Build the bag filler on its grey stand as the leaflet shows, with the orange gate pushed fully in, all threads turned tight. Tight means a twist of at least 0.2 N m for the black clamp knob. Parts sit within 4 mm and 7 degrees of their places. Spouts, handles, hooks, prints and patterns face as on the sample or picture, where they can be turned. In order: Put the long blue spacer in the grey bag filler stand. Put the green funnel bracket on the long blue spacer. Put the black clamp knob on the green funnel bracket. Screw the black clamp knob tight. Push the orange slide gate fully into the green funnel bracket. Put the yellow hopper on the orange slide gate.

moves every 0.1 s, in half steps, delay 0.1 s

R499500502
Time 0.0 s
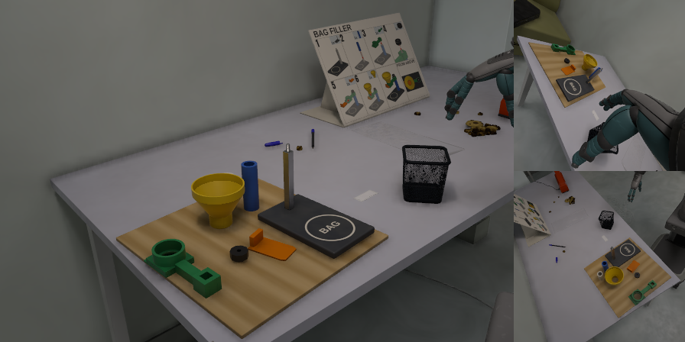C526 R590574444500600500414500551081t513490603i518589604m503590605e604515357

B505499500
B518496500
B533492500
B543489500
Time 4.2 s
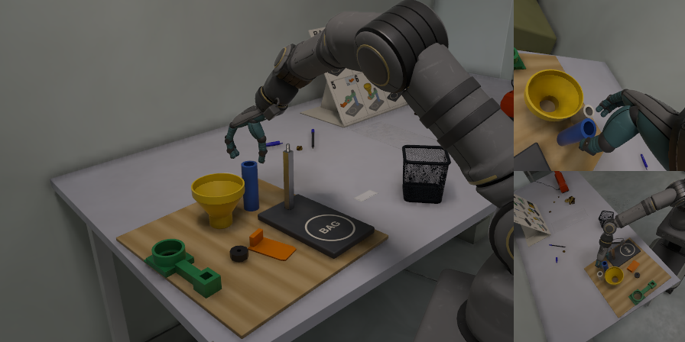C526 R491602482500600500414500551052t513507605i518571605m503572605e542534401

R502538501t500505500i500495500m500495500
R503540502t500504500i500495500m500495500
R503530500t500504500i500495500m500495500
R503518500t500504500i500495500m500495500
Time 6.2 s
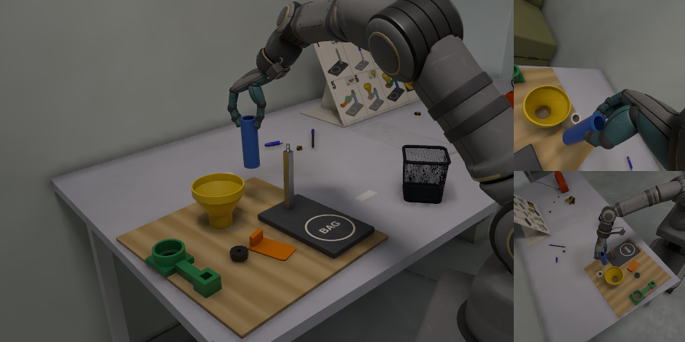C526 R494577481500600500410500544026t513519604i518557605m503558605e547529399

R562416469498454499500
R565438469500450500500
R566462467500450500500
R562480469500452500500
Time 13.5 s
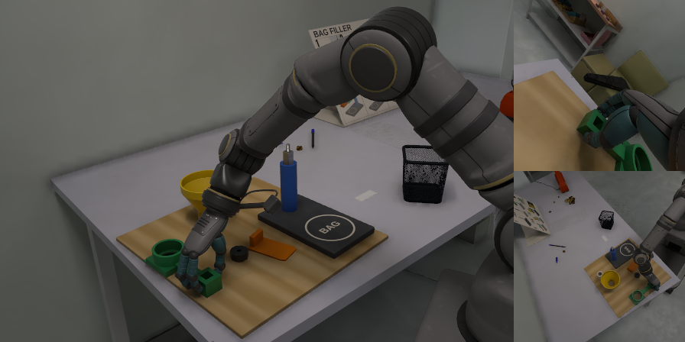C526 R474628415500600500427500431028t513518604i518559605m503559605e537534393

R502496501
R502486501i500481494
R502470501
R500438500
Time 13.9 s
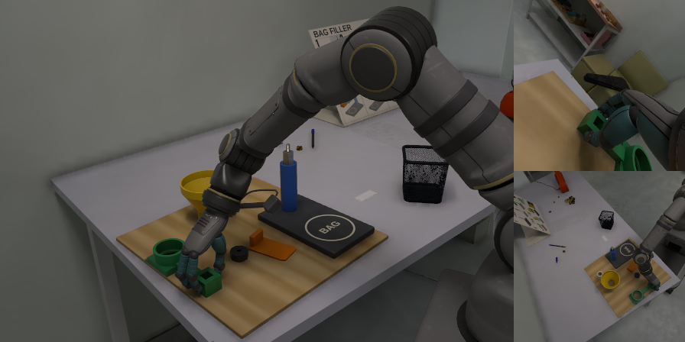C526 R474627415500600500427500431028t513519604i517559605m503559605e537534392

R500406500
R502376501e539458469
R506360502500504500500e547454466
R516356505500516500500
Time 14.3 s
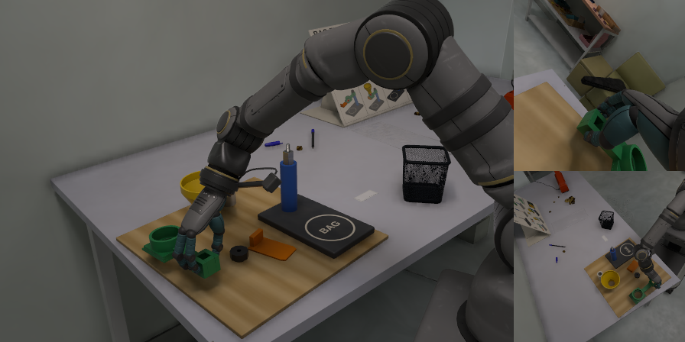C526 R474613415500600500427500432028t513519604i518559605m503559605e543528389

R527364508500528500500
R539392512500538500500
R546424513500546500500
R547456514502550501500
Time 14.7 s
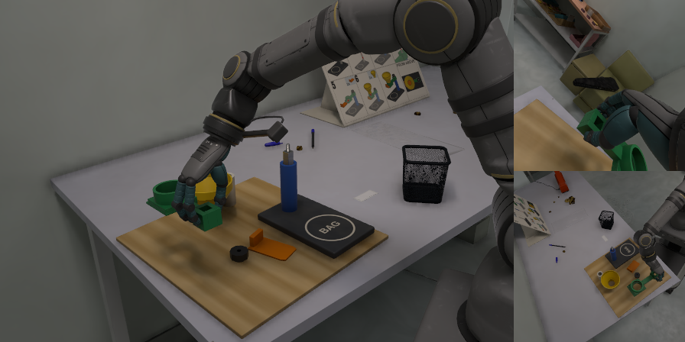C526 R479592417500600500416500445028t513519604i518559605m503559605e554520383

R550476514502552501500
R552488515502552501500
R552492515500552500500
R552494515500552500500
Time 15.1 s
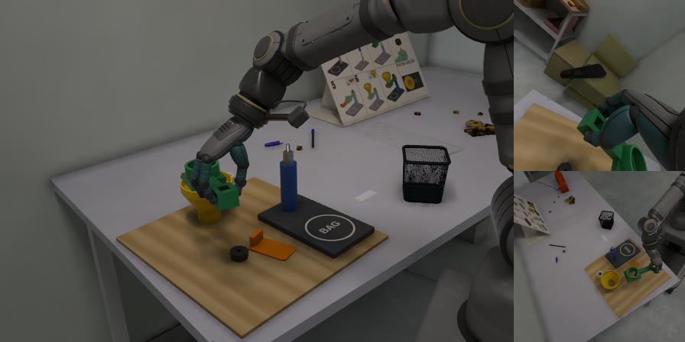C526 R486589418500600501406500467028t513519604i518559605m503559605e565516379

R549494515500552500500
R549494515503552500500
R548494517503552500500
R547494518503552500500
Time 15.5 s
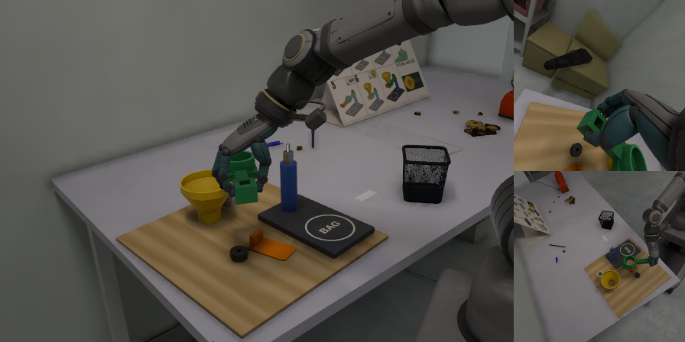C526 R495589421500600502400500498028t513519604i518559605m503559605e576514376

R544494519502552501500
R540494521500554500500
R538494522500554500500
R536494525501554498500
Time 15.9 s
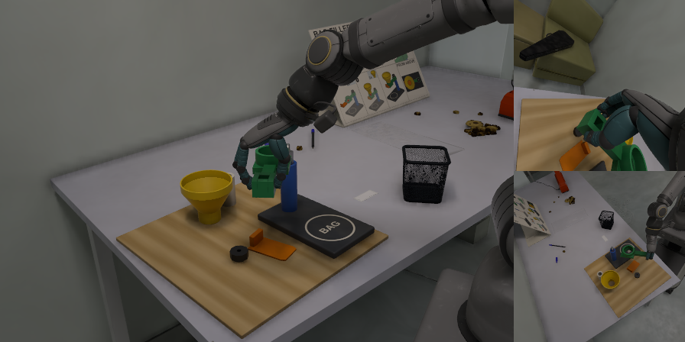C526 R501588424501600502404500526028t513519604i518559605m503559605e584514373

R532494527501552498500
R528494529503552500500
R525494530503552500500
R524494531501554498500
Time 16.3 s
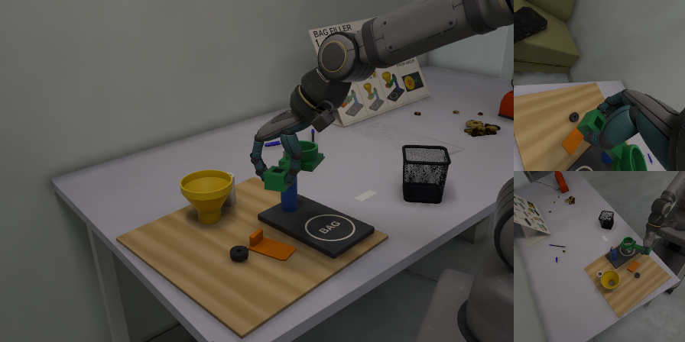C526 R506587428502600502415500552028t513519604i518559605m503559605e587515369

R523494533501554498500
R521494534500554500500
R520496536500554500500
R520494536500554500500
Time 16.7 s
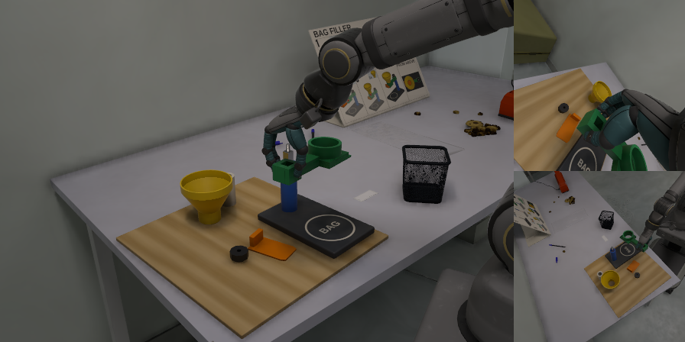C526 R509586432503600502430501571028t513519604i518559605m503559605e585514366

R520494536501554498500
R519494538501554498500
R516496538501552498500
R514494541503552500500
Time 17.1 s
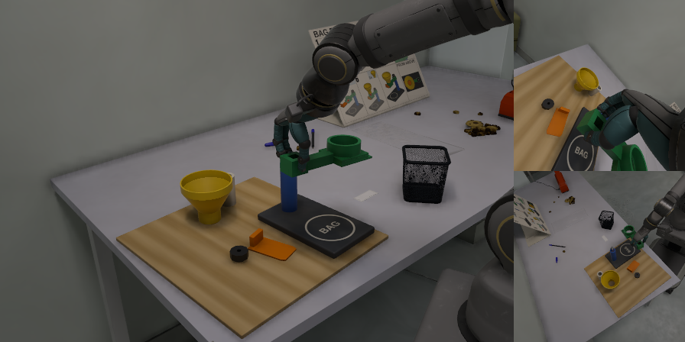C526 R513586438504600501453501588028t513519604i518559605m503559605e581514367

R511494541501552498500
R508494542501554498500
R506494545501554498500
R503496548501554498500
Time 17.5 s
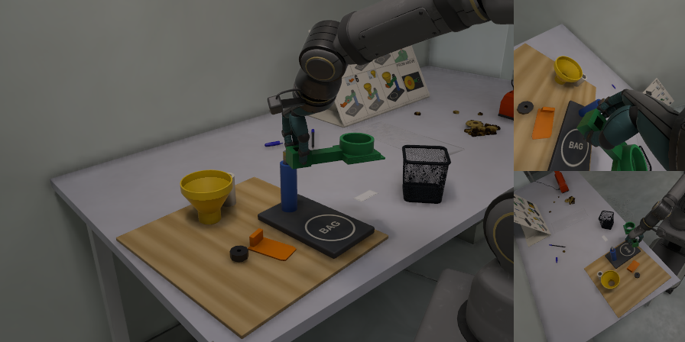C526 R514585444505600500479501598028t513519604i518559605m503559605e577514371

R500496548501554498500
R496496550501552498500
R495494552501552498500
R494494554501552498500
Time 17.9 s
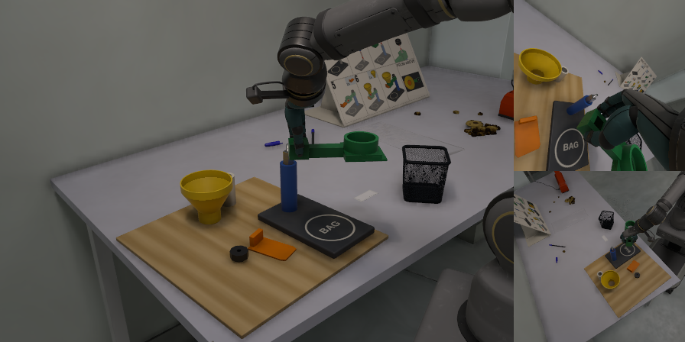C526 R514584452505600499511501599028t513519604i518559605m503559605e570515379

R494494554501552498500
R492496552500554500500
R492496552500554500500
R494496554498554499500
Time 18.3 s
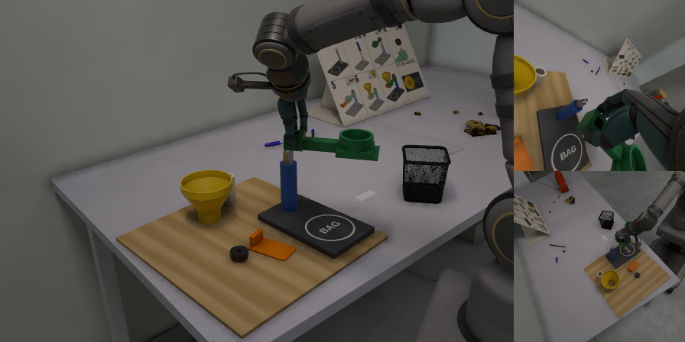C526 R513583460505600497539500592028t513519604i518559605m503559605e563518389

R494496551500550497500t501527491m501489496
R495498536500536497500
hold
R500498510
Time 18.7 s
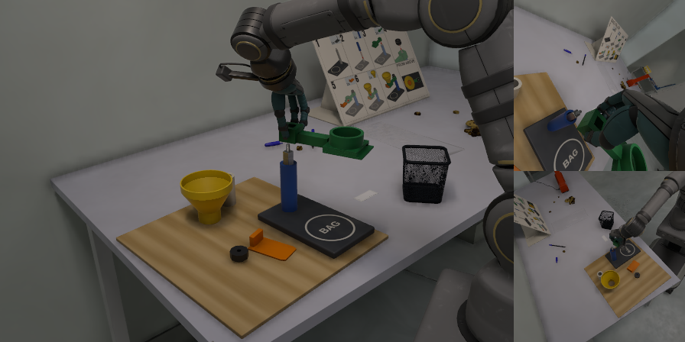C526 R512583466505600496557500582028t511519604i518558605m504560605e557523396

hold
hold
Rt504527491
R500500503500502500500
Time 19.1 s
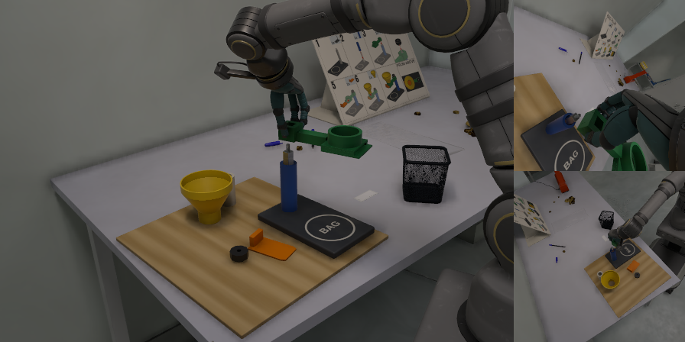C526 R512583467505600496559500581028t511519604i518558605m504560605e556523397

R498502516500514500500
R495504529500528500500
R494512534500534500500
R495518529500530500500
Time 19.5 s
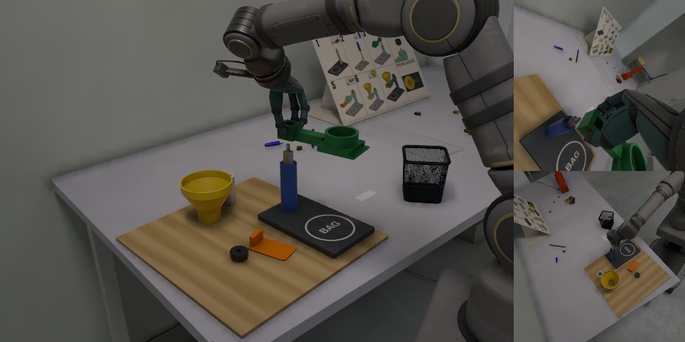C526 R512583470505600495567500574028t512518604i518558605m504559605e553527400

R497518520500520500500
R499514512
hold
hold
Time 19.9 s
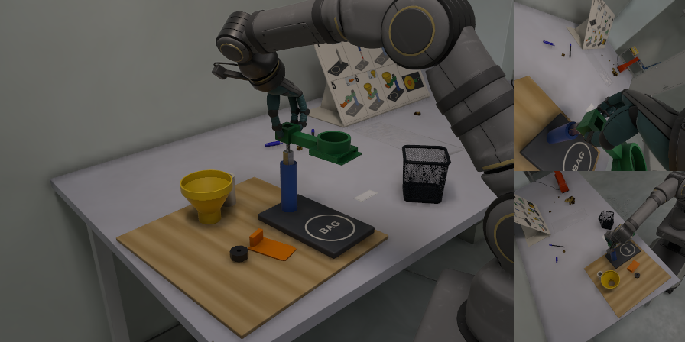C526 R511586472504600495574500568028t512518604i518558605m504559605e550530403

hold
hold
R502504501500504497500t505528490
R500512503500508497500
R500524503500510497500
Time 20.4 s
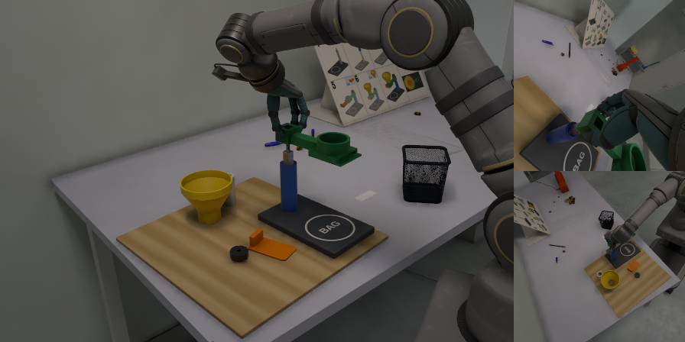C526 R512587472505600495575500567028t513518604i518558605m504559605e550530404

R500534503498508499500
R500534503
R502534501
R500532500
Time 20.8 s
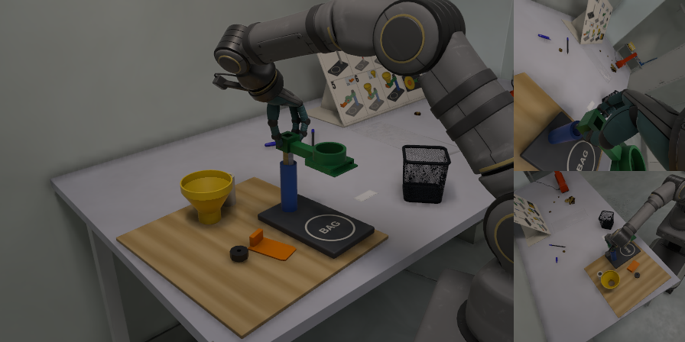C526 R512592473505600494577500564028t514518604i518558605m504559605e548532405

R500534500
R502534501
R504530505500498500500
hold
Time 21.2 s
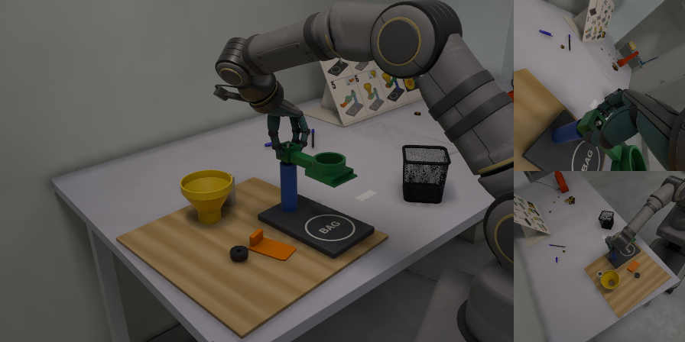C526 R512597473505600494577500564028t514518604i518558605m504559605e548533406

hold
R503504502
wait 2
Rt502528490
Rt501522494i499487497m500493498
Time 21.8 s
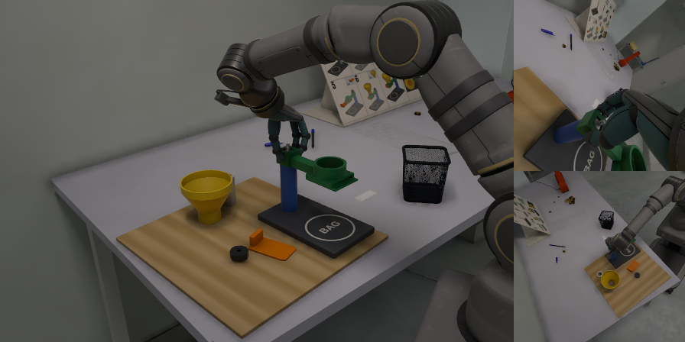C526 R512598473505600494576500565028t513518604i518558605m504558605e548533406

R502500501t500508499i499495499m500498499
R500498500t501500500i500501500m500501500
Rt501499500i500501500m500501500
R498498499t501499500i500502500m500502500
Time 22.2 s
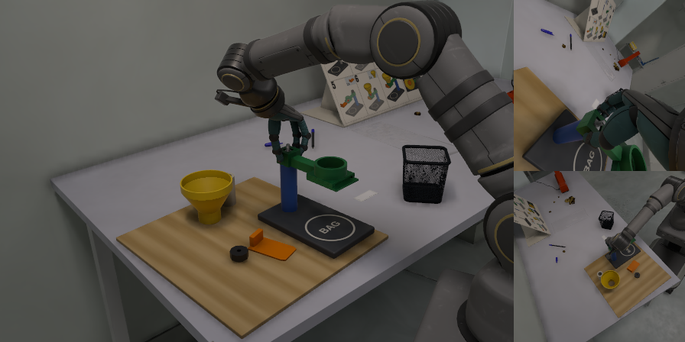C526 R512598473505600494576500565032t513515605i518559605m504560605e548533406

Rt500499500i500502500m500503500
Rt500495500i500506500m500506500
Rt500491500i500511500m500510500
R500496500t500493500i500509500
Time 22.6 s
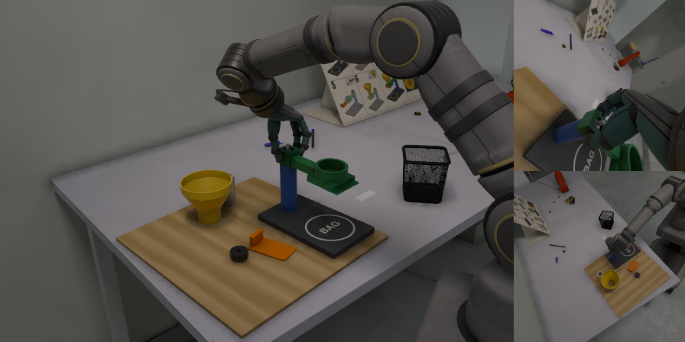C526 R512598473505600494576500564046t513509605i518567605m504568605e548533406

R500486500t500496500
R498470499500498500500t500499500
R496442495500492500500
R491420488500484500500
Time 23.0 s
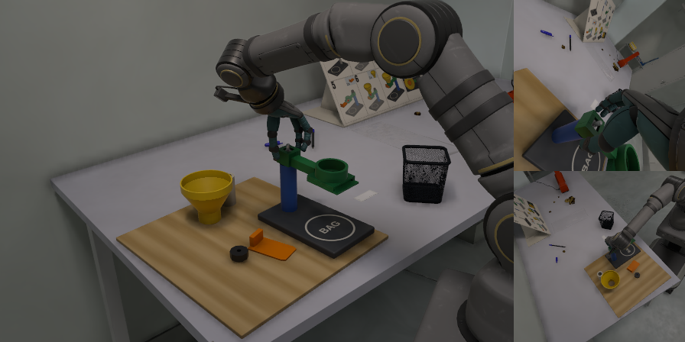C526 R511593473505600494575500566051t513507605i518570605m504571605e548532405

R484422478500472500500
R479442468500460503500
R475474463500452503500
R475498460500450503500
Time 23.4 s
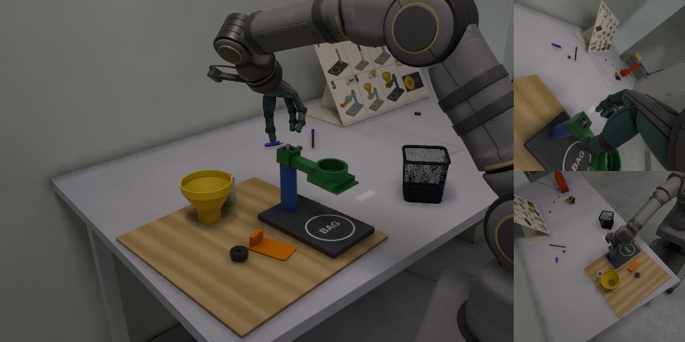C526 R509585469505600495563500578051t513507605i518570605m504571605e552527399

R475512460499450502500t500501500m499500500
R473520459499448502500
R475524460499448502500
R473524459499448504500
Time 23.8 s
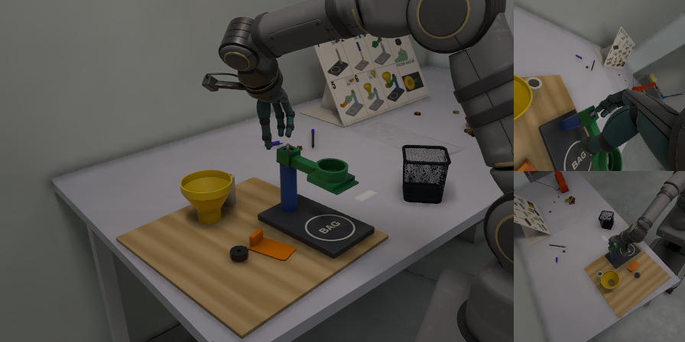C526 R504588462506600497536501593050t513508605i518570605m503571605e556522394

R473524459499448504500
R475524460499450504500
R474526462500448503500
R472526461500448503500
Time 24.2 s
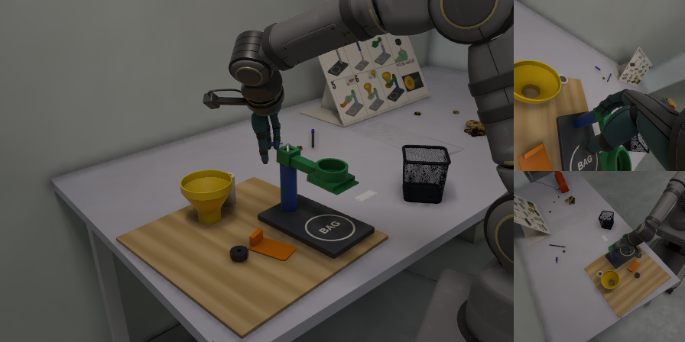C526 R500591456504600498509501600050t513508605i518570605m503571605e560519390

R472526461500448503500
R473526459499448504500
R475524460498450503500
R475524460498450503500
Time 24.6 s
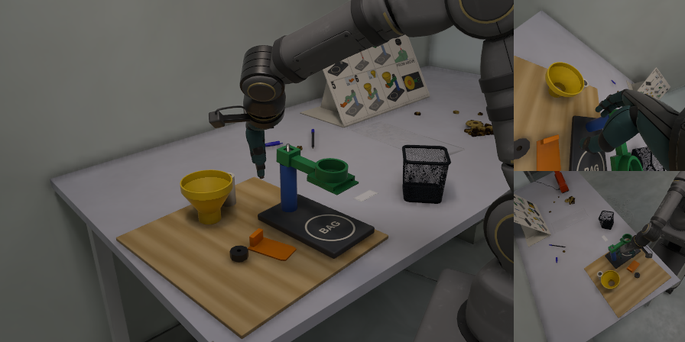C526 R496595450503600499485501599050t513508605i518570605m503571605e563518386

R474524462500450503500
R474526462500448503500
R472526461500448503500
R473528459500448503500
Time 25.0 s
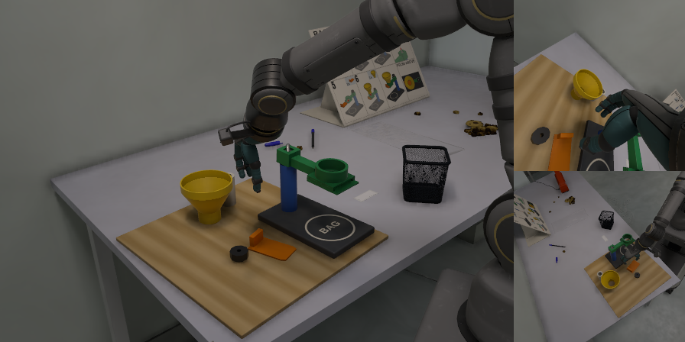C526 R492599444502600500459501591050t513508605i518570605m503571605e565517385

R473540459499448504500
R474556462499450504500
R477584467498456503500
R481604475499464502500e462520539
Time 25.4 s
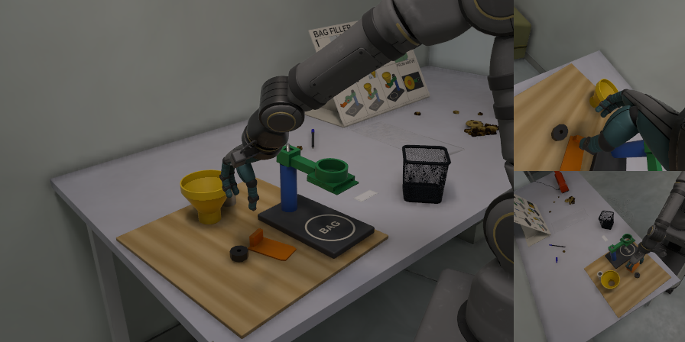C526 R488607438501600500436500577050t513508605i518570605m503571605e564517386

R488602480499476502500e454522533
R493588487499486502500
R496560492
R500536497500496500500
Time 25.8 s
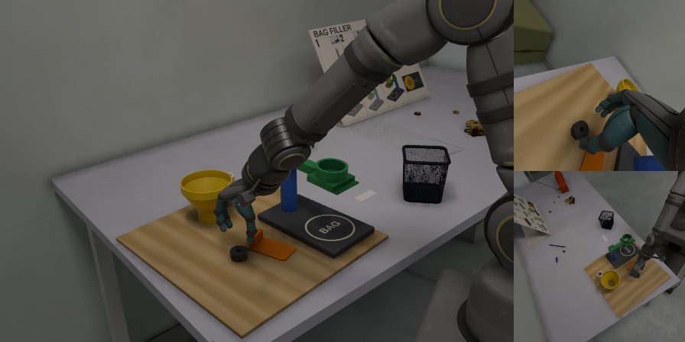C526 R486622436500600500428500570050t513508605i518570605m503571605e557521390

hold
hold
hold
hold
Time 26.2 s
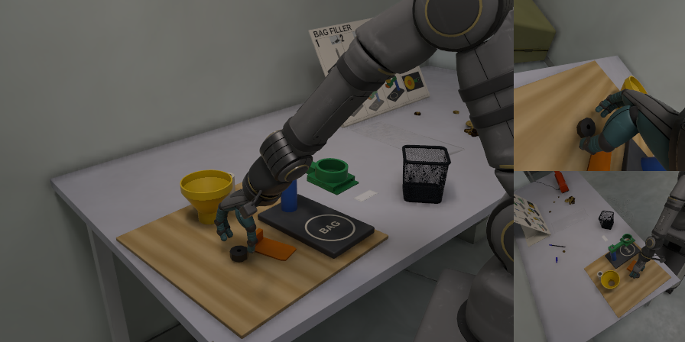C526 R487623436500600500428500569050t513508605i518570605m503571605e555521390

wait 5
R500510503500498500500t500505500i499495500m500495500
R502524501498494499500
R504538498497492498500i500495500m500495500e456514478
R501536498498490499500t500504500i500495500m500495500e442518460
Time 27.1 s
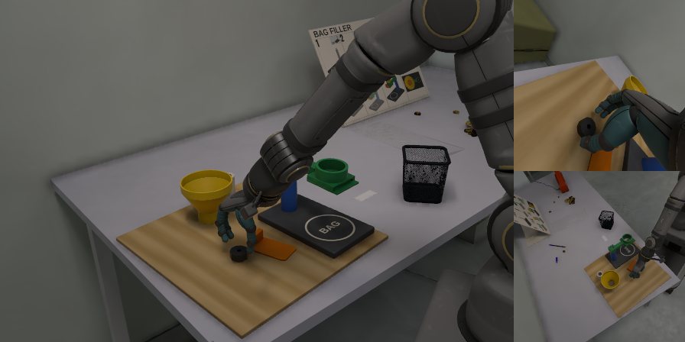C526 R487626436500600500426501568042t513512605i518566605m503566605e553522390

R499522502t500504500i500495500m500495500e452514458
R498508503503496502500t500504500i500495500m500495500e470510470
Rt500504500i500495500m500495500e488504486
Rt500504500i500495500m500495500
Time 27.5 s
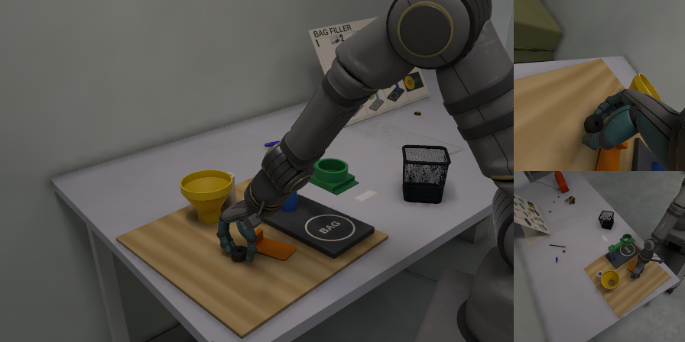C526 R487629436500600500424500565033t513516605i518561605m503561605e547524384

Rt500505500i500495500m500495500
Rt500502500i500497500m500495500
Ri500499500m500499500
Rt500507498i500496499m500499499
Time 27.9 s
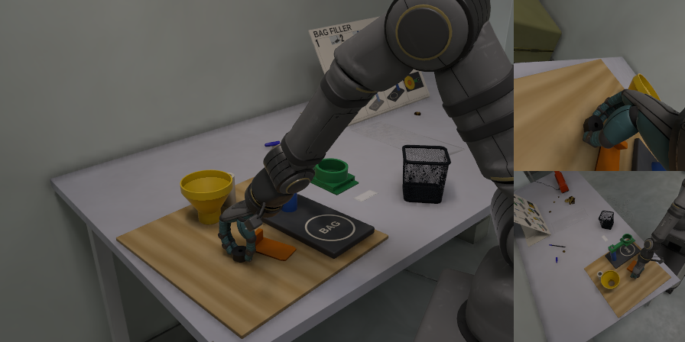C526 R487629436500600500424500565028t513517605i518557606m503557606e546524384

R502492501498500499500t500513497i500493498m501498499
R500478503t501515496i500491497m501496498
R502460507500498500500t501514497
R504444511t501514497i499491498m500494498
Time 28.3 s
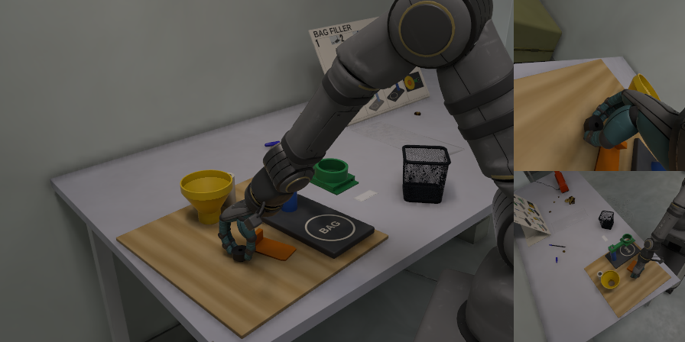C526 R487627436500600500424501565025t513519604i518556605m504557605e551523388

R506438512502496501500
R512428520500492500500
R521412532500486500500
R532398547498480499500e594488522
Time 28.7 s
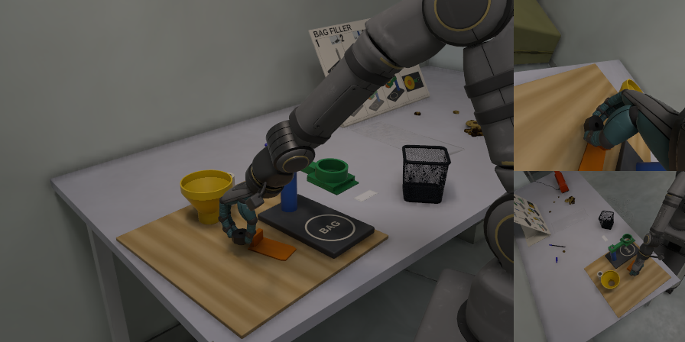C526 R488616439500600500422500563025t513519604i518556605m503557605e563520394

R542390560500474500500e596494524
R549392571499468502500e595502531
R553398582499464502500e595514544
R560400589499462502500
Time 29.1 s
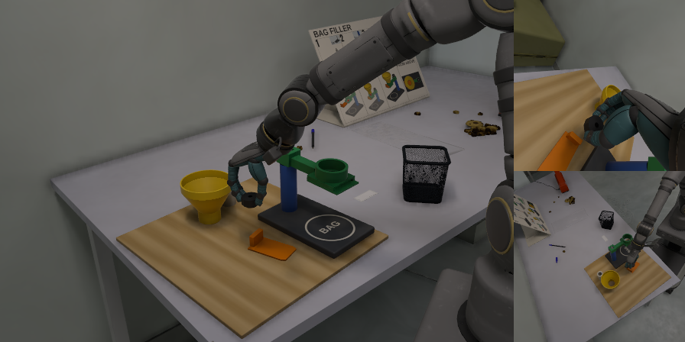C526 R495600448501600500414501551025t513519604i518556605m503557605e577520398

R563404595500460503500
R568414598500460503500
R570432600502458501500
R564458593500462500500
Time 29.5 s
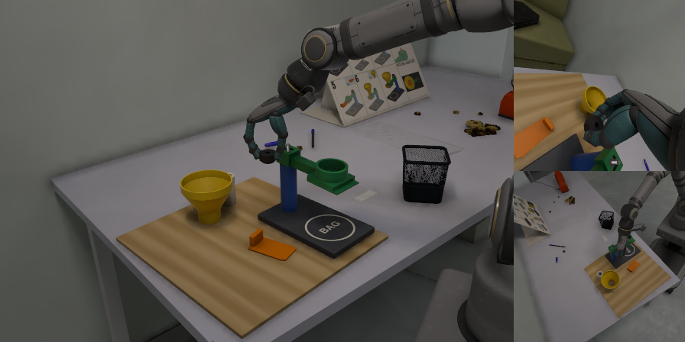C526 R505587463500600500405500532025t513519604i518556605m503557605e589526408

R549494571500470500500
R531518545
R516526522500490500500
R505518509
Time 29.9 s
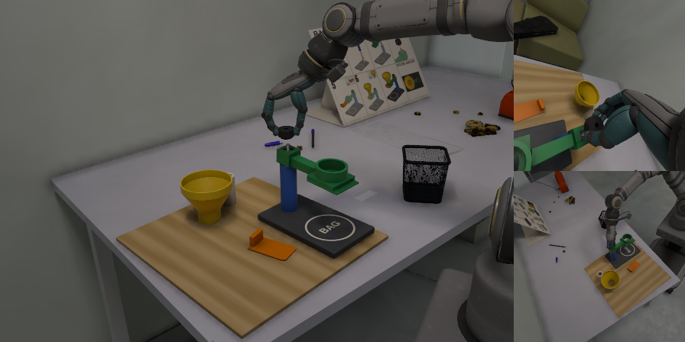C526 R511587472500600500402500519025t513519604i518556605m503557605e593532415

hold
R500504503
hold
hold
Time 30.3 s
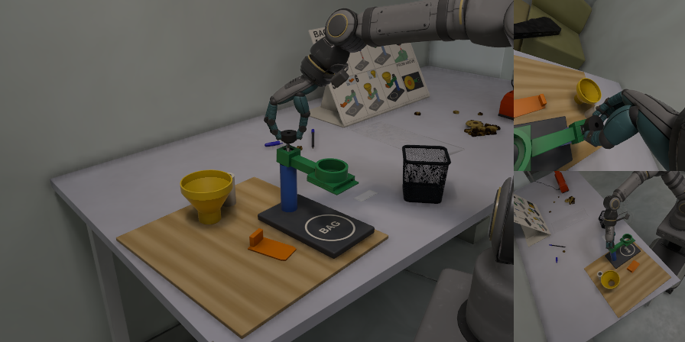C526 R512588472500600500402500518025t513519604i518556605m503557605e593533416

hold
R496504499
R496510499
R496516499
R497520498500504500500
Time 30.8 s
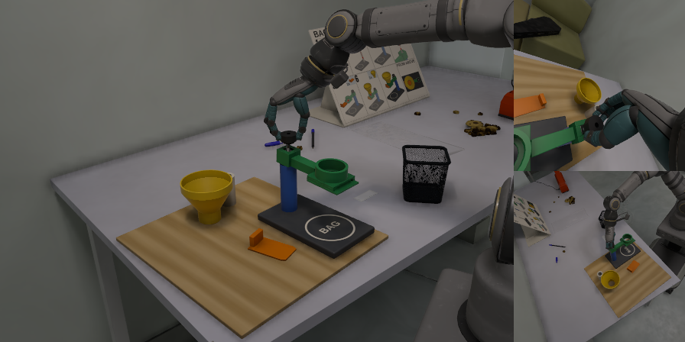C526 R511589472500600500402500518025t513519604i518556605m503557605e593533416

R498516499500524500500
R497510500500548500500
R499506502498580499500
R498506503498606499500
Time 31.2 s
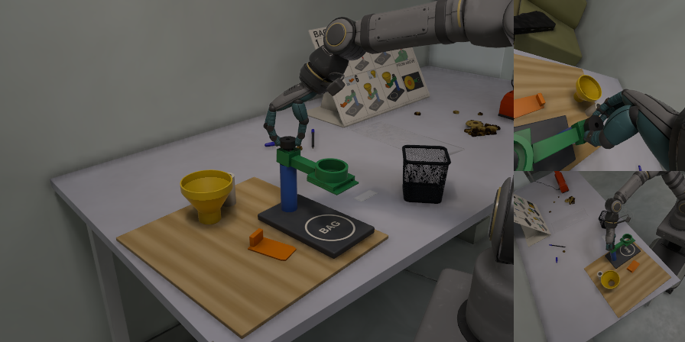C526 R511591472500600500405500532025t513519604i518556605m503557605e591529411

R499504504498624499500
R500502503500632500500t502514497m500495499
R502500504502634501500
R502500504503636502500
